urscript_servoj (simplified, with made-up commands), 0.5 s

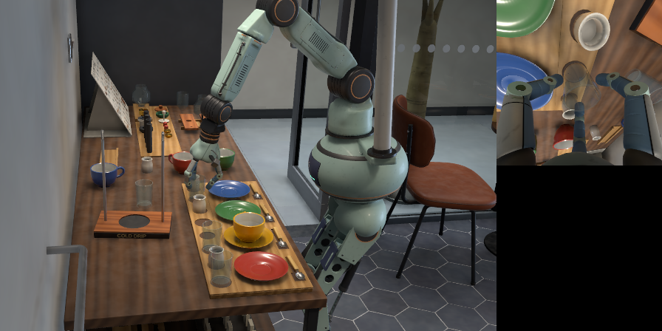R joints -21 39 109 -29 19 59, 482 160 75, 20 -5 -98, 96 -18 21, 57, tips 0 -36 146, 32 18 146, -31 18 146. Torso joints 304. Base. Camera 499 1905 834, -9 -92 -37, -100 8 5
servoj([-0.3676, 0.6837, 1.9013, -0.5054, 0.3263, 1.0229])
rq_move(153)
set_thumb([0.000, -0.036, 0.146])
set_index([0.032, 0.018, 0.146])
set_middle([-0.031, 0.018, 0.146])
set_torso([0.304])
set_base([0.000, 0.000, 0.0000])

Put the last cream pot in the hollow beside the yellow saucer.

servoj([-0.3597, 0.6404, 1.9047, -0.4388, 0.3588, 0.9473])
rq_move(129)
set_thumb([0.000, -0.043, 0.146])
set_index([0.037, 0.021, 0.147])
set_middle([-0.037, 0.022, 0.147])
